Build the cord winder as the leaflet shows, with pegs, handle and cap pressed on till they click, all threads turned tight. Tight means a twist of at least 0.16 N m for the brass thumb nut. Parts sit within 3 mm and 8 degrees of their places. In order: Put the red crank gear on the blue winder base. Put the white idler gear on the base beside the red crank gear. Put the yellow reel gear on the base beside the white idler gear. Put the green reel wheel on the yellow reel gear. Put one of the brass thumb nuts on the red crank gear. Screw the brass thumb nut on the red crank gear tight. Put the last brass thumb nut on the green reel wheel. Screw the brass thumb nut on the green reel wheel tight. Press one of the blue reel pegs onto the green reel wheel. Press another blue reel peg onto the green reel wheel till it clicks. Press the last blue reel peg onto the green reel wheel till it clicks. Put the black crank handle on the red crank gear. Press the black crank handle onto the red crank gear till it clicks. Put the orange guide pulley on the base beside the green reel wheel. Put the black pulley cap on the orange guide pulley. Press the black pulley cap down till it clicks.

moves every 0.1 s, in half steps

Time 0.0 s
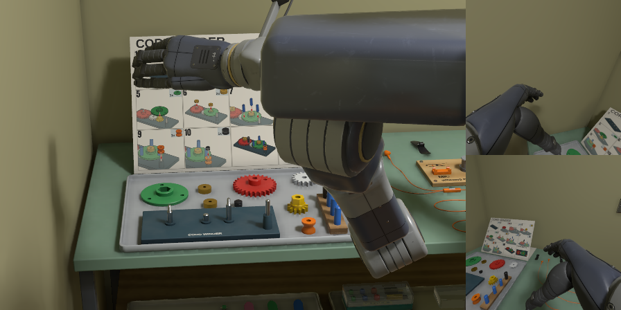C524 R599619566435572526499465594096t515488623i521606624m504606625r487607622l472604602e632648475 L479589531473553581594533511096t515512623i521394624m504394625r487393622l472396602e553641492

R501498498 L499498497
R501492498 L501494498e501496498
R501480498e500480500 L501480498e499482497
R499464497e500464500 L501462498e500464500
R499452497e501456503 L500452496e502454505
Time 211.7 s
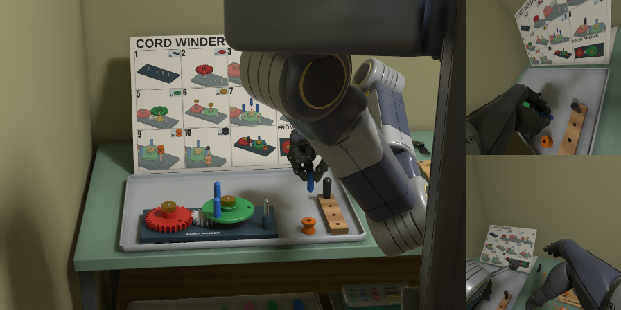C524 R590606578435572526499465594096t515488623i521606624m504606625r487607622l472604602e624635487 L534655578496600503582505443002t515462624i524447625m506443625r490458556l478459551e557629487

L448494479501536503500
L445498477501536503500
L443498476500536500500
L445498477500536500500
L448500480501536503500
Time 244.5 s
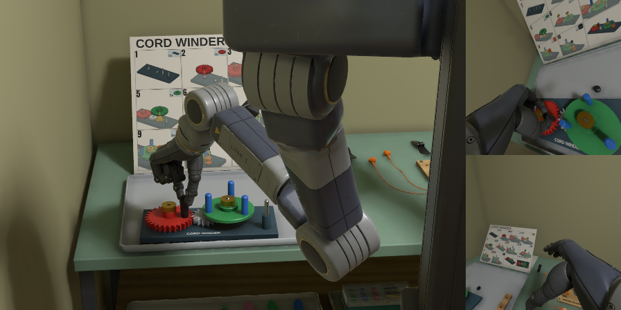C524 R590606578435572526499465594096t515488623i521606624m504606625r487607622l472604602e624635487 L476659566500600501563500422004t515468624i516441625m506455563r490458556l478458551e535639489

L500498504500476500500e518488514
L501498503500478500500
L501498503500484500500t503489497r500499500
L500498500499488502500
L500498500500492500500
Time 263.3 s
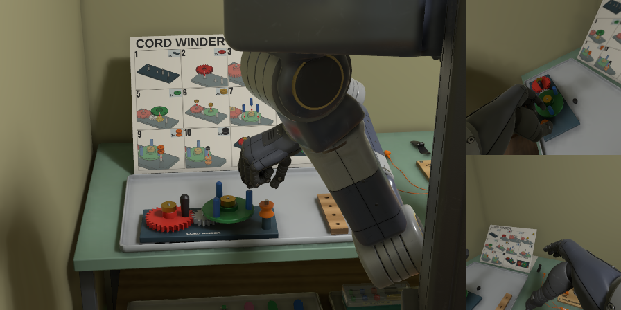C524 R590606578435572526499465594096t515488623i521606624m504606625r487607622l472604602e624635487 L511652564499596529600501500014t515474624i515432625m506457574r490459566l478461559e552635478

L488490530474522504500t500502500i500499500m500499500r500501500l501500500
L487492531472524504500t500502501i500498501r500501501
L484494534472524504500m500500502l500500501
L483496536474524504500m500500501
L484498539475522507500
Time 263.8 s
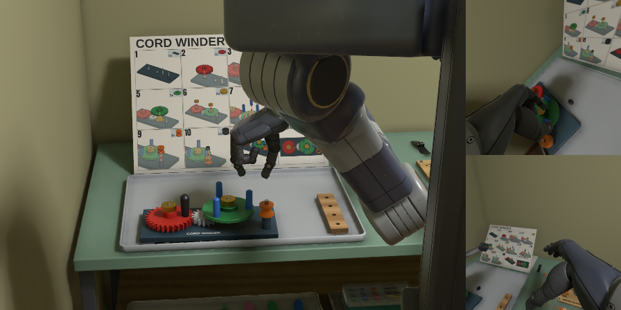C524 R590606578435572526499465594096t515488623i521606624m504606625r487607622l472604602e624635487 L507650573499600503597502478015t515474625i515431626m506457574r490460566l479461559e556627495

L486502540475522509500
L486506538476524512500
L486508533476524512500
L488512530476524512500
L490518528478522510500
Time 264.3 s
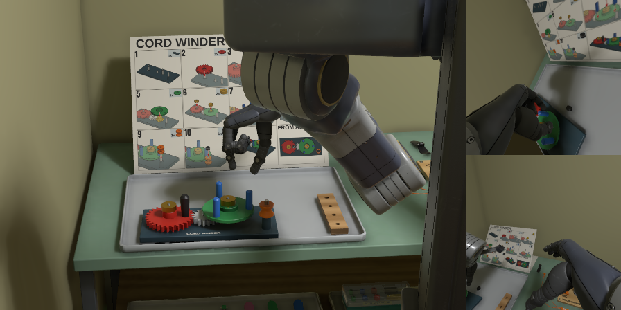C524 R590606578435572526499465594096t515488623i521606624m504606625r487607622l472604602e624636487 L503651582489598482591503459015t515474625i515431626m506456574r490460566l479461559e553622507

L492528525484518508500
L490536524489512506500
L490550520494506504500
L492558514
L497550507
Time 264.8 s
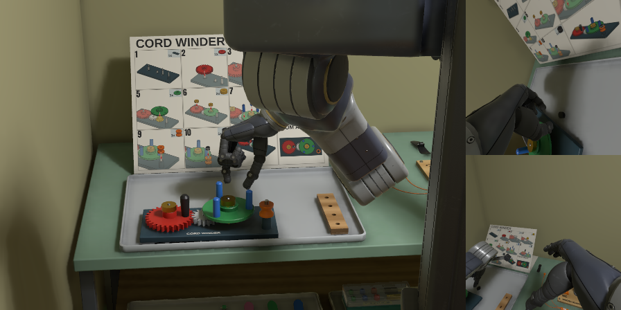C524 R590606578435572526499465594096t515488623i521606624m504606625r487607622l472604602e624636487 L500664588480594472585502447015t515474625i515431626m506456574r490460566l479461559e548621511

L499534502
L501518498
L499508497
hold
hold
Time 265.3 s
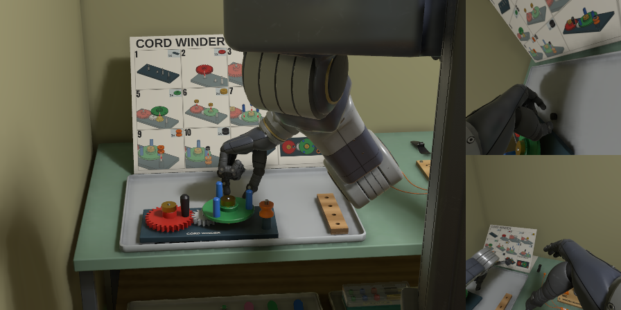C524 R590606578435572526499465594096t515488623i521606624m504606625r487607622l472604602e624636487 L500669589480594472585503448015t515474625i515431626m506456574r490460566l479461559e546622511

hold
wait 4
L503498497
L505500498
L505502498
L503504499
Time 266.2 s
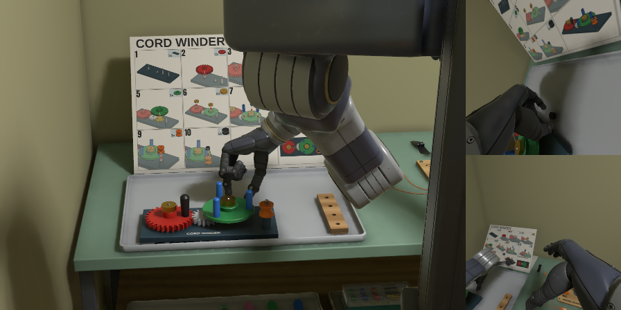C524 R590606578435572526499465594096t515488623i521606624m504606625r487607622l472604602e624636487 L501669589480594472585503448015t515474625i515431626m506456574r490460566l479461559e546622511

L501508498e503494503
L499508497
L501508498t500495499i500505499r500500499
L499508497t501491498i501509498m500500498r500499498l500500498
L499508497t500494500i500506500m500500501r500499500l501500500
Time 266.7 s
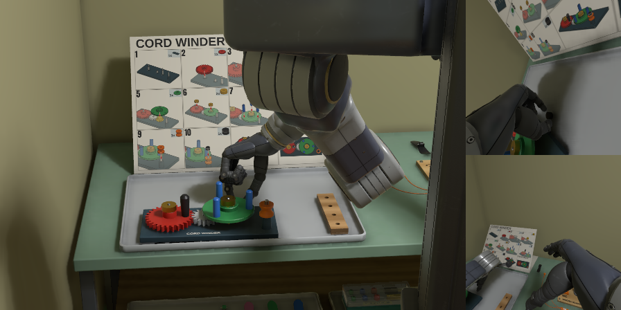C524 R590606578435572526499465594096t515488623i521606624m504606625r487607622l472604602e624635487 L501672589480594472585503448009t515470624i516436625m506456574r490460565l479461559e547622511

L501508498m500500501r500500501l500500501
L501506498t499499501i499502501m500500501
Lt499496500i500505500
Lt500495500i501506500
Lt501497499i501504499
